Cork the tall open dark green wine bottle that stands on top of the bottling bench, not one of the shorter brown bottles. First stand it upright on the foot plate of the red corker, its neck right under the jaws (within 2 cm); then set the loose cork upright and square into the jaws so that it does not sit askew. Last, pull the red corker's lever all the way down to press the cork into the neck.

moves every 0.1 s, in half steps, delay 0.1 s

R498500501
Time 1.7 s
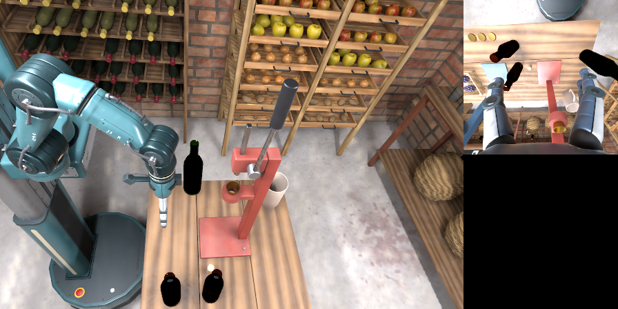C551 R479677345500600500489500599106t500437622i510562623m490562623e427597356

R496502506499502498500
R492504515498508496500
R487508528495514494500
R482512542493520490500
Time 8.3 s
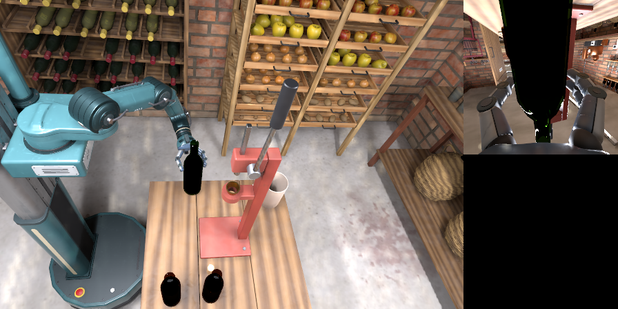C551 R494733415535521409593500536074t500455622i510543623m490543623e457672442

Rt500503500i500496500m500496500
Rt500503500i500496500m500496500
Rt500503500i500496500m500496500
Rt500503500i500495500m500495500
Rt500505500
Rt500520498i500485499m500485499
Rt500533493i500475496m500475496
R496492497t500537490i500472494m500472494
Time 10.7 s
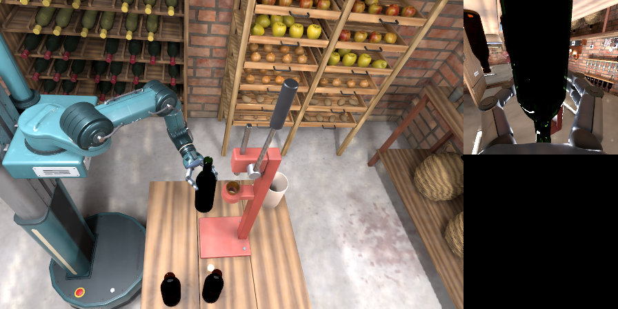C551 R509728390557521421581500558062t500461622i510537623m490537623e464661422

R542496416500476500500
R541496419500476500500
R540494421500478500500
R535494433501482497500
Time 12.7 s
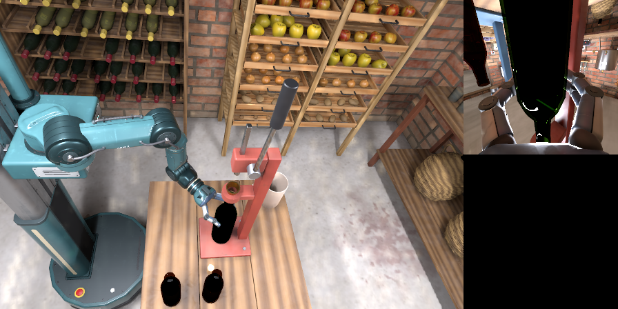C551 R525728363576521439563500578062t500461622i510537623m490537623e471660393

R496504502
R498504501
hold
R496498500
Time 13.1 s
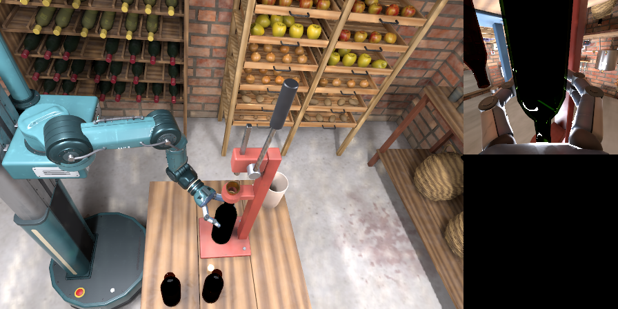C551 R525730363576521439563500578062t500461622i510537623m490537623e471661393

hold
hold
R496498497
R496498495
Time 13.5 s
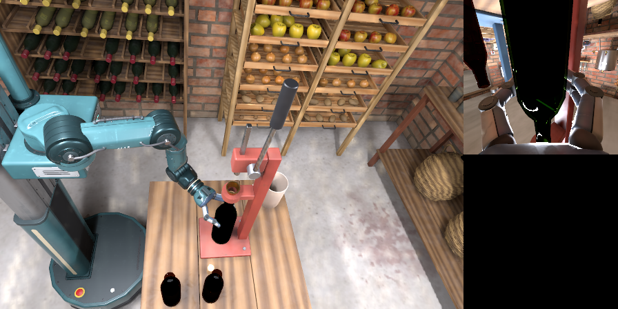C551 R525730363576521439563500578062t500461622i510537623m490537623e471661393

hold
hold
hold
R497496499
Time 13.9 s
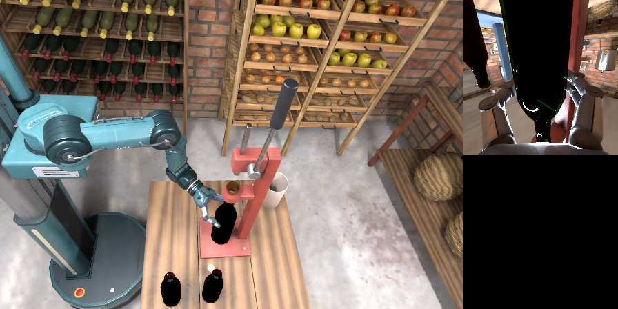C551 R524730363576521439563500578062t500461622i510538623m490537623e471661393

hold
hold
hold
R497498499t500523496i500481497m500481497
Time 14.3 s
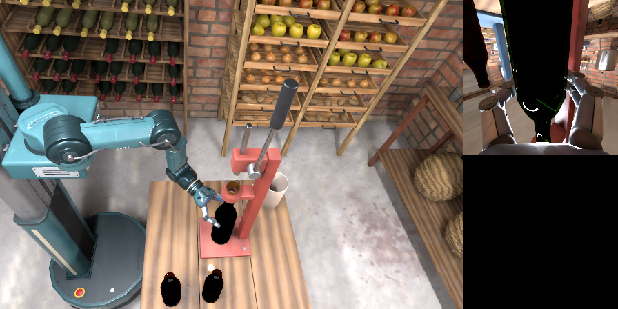C551 R524730363576521439563500578062t500461622i510538623m490537623e471661393

Rt500504500i500497500m500497500
Rt500499500i500501500m500501500
Rt500497500i500502500m500502500
Rt500497500i500503500m500503500
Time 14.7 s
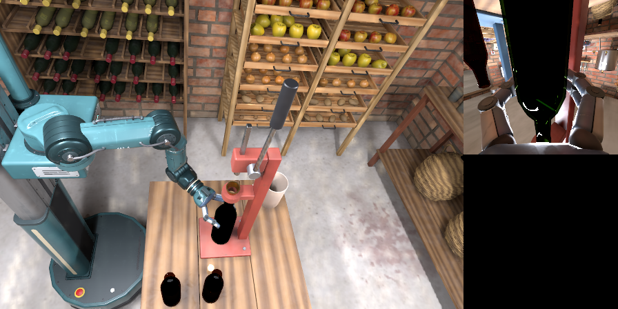C551 R524730363576521439563500578067t500459622i510540623m490540623e471661393

Rt500494500i500506500m500506500
Rt500487500i500513500m500513500
Rt500489500i500511500m500511500
hold
hold
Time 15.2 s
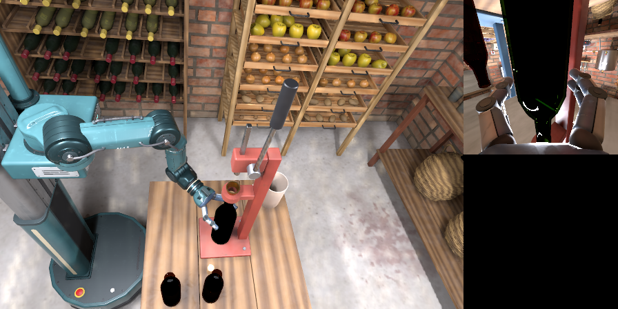C551 R524730363576521439563500578089t500448622i510551624m490551624e471661393

hold
hold
R494500501
R487498506
R476496516
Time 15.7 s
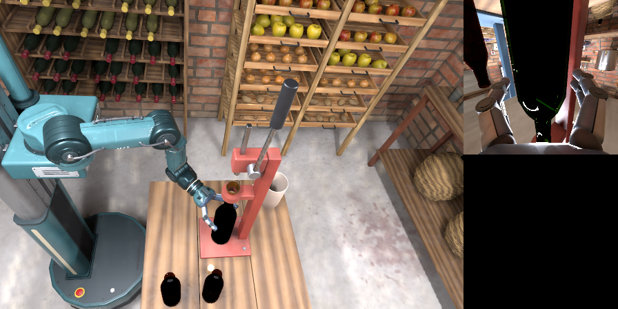C551 R524730363576521438563500578092t500446622i510552623m490552623e470661394

R466492527
R460490532
R457490531
R460490528
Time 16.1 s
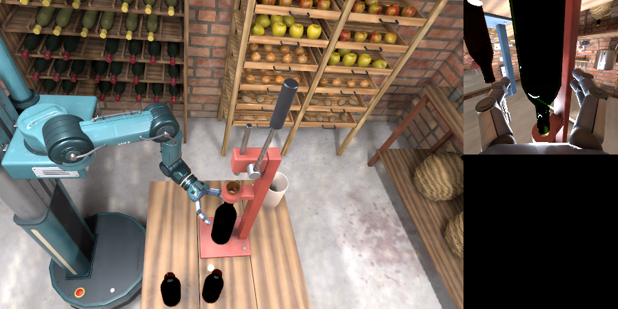C551 R516728369576521439563500578092t500446622i510552623m490552623e467659402

R472492520
R484496512
R491498504
hold
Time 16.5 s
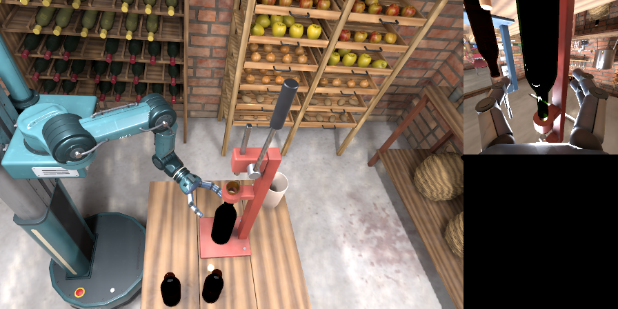C551 R511727373576521439563500578092t500446622i510552623m490552623e465658406

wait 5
R499500498
hold
hold
R484502494501500502500t500504500i500498500m500498500
R468508488504502505500t500513500i500490500m500490500
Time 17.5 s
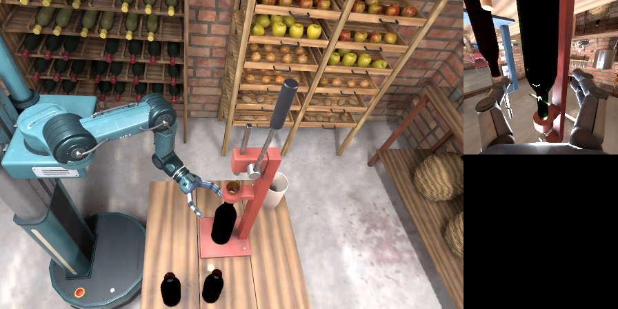C551 R511727373576521439563500578092t500446622i510552623m490552623e465658406

R455516470511506508500t500513500i500489500m500489500
R449524449514510511500i500489500m500489500
R455532428517512517500t500505500i500489500m500489500
R468536413520514519500t500503500i500489500m500489500
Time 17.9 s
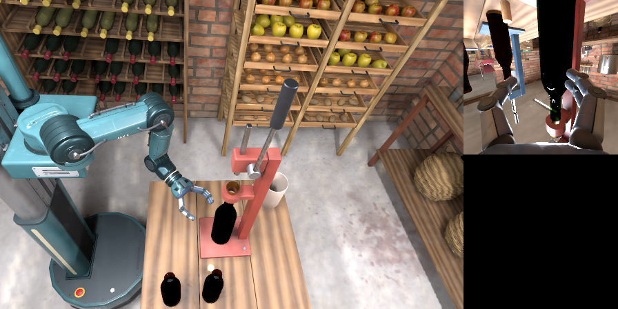C551 R501732365571532437567499575068t500459622i510541623m490541623e465657401

R492536404520514519500t500504500i500490500m500490500
R514538403521514521500t500506500i500495500m500495500
R537538410523514520500t500508500i500497500m500497500
R553536420522514518500t500501500i500496499m500496499
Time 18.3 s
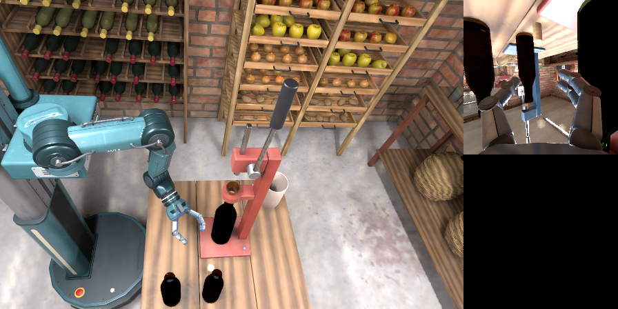C551 R501741344557552436575499566054t500464622i510532623m490532623e469654378

R558536440519512517500t500513498i500487497m500487497
R555534461516508515500t500504500i500497500m500497500
R538530482511504508500t500515498i500492499m500492499
R517526494504502505500t500497500i500506501m500506501
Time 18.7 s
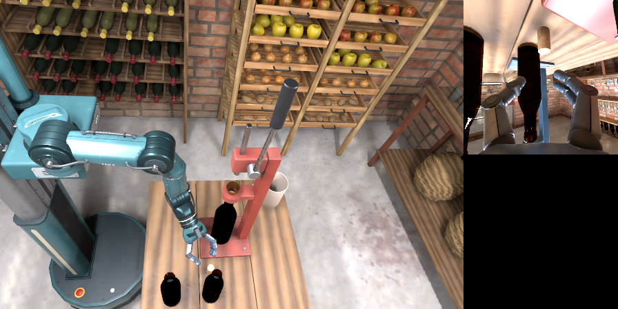C551 R514750333545566440580500560038t500472622i510525622m490525622e473658366

R504514498t500496501
hold
hold
hold
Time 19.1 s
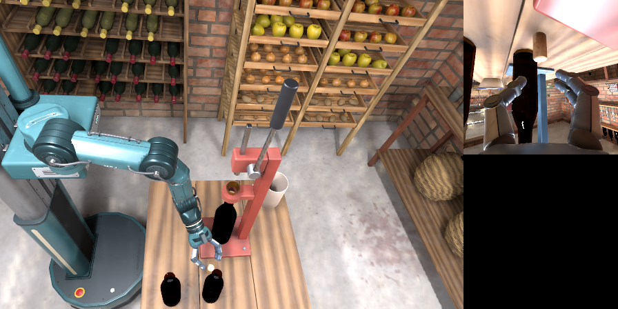C551 R515753332544567440581500559045t500470622i510529623m490529623e473660366

hold
hold
R499498503
hold
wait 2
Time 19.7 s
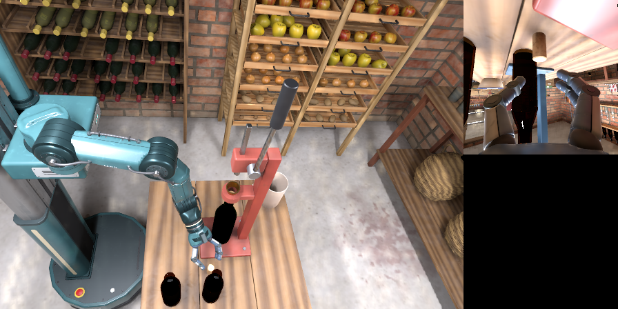C551 R515753332544567440581500559046t500469623i510530623m490530623e473660366

R501512497
R504526494
R504538494
R504544494
